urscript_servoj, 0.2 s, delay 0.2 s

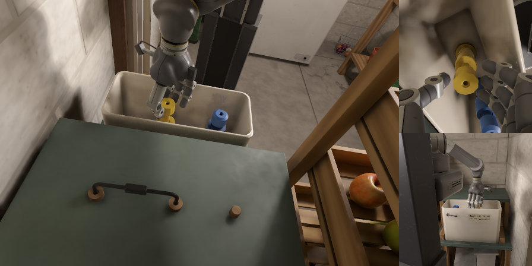R joints -47 73 -59 120 72 64 104, 499 -33 883, 0 0 -100, -99 17 0, 53, tips 0 -40 176, 30 36 178, 0 37 178, -30 36 178. Torso joints 907. Camera 980 145 1392, -64 -9 -76, -34 92 17
servoj([-0.8203, 1.2774, -1.0273, 2.0928, 1.2624, 1.1224, 1.8184])
rq_move(166)
set_thumb([0.000, -0.040, 0.176])
set_index([0.030, 0.036, 0.178])
set_middle([0.000, 0.037, 0.178])
set_ring([-0.030, 0.036, 0.178])
set_torso([0.907])

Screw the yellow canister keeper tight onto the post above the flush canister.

servoj([-0.7557, 1.1900, -0.9449, 2.0918, 1.2390, 0.9972, 1.0568])
set_thumb([0.000, -0.039, 0.176])
set_index([0.030, 0.036, 0.177])
set_ring([-0.030, 0.036, 0.177])
